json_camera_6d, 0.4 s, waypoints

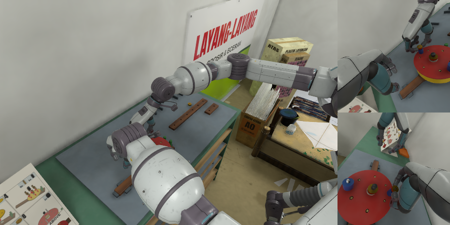R -126 116 1005, -7 78 62, -84 29 -46, 7, tips 21 37 133, 28 75 135, 8 55 88. L -181 184 831, -6 78 62, 64 50 -58, 34, tips 21 -31 153, 34 -85 154, 9 -86 154. Base. Camera 1677, 7 -78 -63
{"right": {"position": [-0.126, 0.116, 1.005], "rotation": [0.535, 0.551, -0.641, -0.842, 0.288, -0.455], "gripper": 0.007, "thumb": [0.021, 0.037, 0.133], "index": [0.028, 0.075, 0.135], "middle": [0.008, 0.055, 0.088]}, "left": {"position": [-0.181, 0.184, 0.831], "rotation": [0.765, -0.365, 0.531, 0.642, 0.505, -0.577], "gripper": 0.034, "thumb": [0.021, -0.031, 0.153], "index": [0.034, -0.085, 0.154], "middle": [0.009, -0.086, 0.154]}, "base": [0.000, 0.000, 0.000]}

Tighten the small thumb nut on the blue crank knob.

{"right": {"position": [-0.126, 0.116, 1.005], "rotation": [0.533, 0.557, -0.636, -0.844, 0.295, -0.449], "gripper": 0.013, "thumb": [0.022, 0.034, 0.133], "index": [0.028, 0.081, 0.134], "middle": [0.008, 0.055, 0.087]}, "left": {"position": [-0.181, 0.184, 0.830], "rotation": [0.765, -0.365, 0.531, 0.642, 0.508, -0.575], "gripper": 0.035, "thumb": [0.021, -0.031, 0.153], "index": [0.034, -0.085, 0.154], "middle": [0.009, -0.086, 0.154]}, "base": [0.000, 0.000, 0.000]}
